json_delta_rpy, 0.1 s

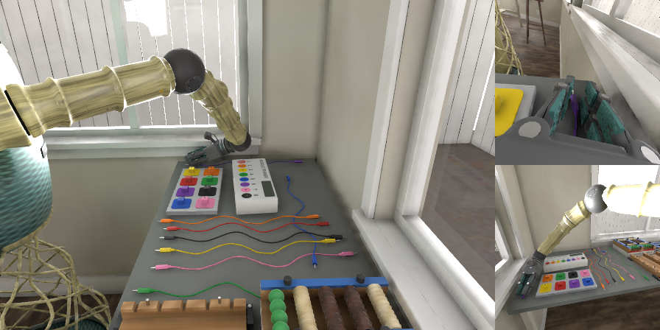R 652 311 31, -73 54 -42, 60 80 0, 23. Camera 391 -962 574, 34 85 -41, 93 -38 -2

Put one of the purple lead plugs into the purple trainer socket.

{"arm": {"position": {"x": 0.1, "y": 0.1, "z": -0.8}}}
